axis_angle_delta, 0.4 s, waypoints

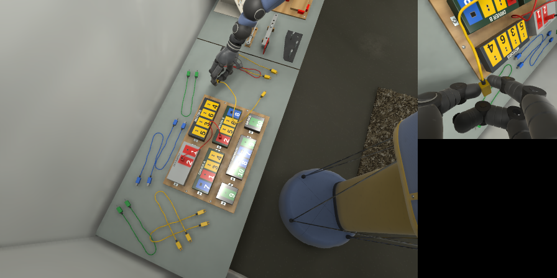R 749 -506 975, 42 38 -83, 68 47 56, 0, tips 0 -21 165, 15 8 175, -15 -26 118. Base. Camera 703 134 2005, 6 -32 -95, -100 -4 -5

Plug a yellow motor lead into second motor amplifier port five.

position: 0.6 -2.4 -4.5; rotation: -0.59 -0.13 0.80 22.1; thumb: 0.0 0.3 -0.1; index: 0.0 -0.6 -0.2; middle: 0.0 0.1 0.0
base: 0.0 0.0 0.0
